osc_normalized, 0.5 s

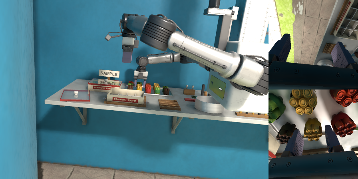R 441 -528 57, 0 0 -100, -100 1 0, 51. L 513 -71 286, 0 0 -100, 0 -100 0, 94. Base. Camera 443 997 407, 2 -97 -24, -100 -4 8

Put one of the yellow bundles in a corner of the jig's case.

[0.000, 0.001, 0.000, -0.013, -0.004, 0.000, 0.23, 0.000, 0.000, 0.000, 0.000, 0.000, 0.000, -1.00, 0.000, 0.000, 0.000]
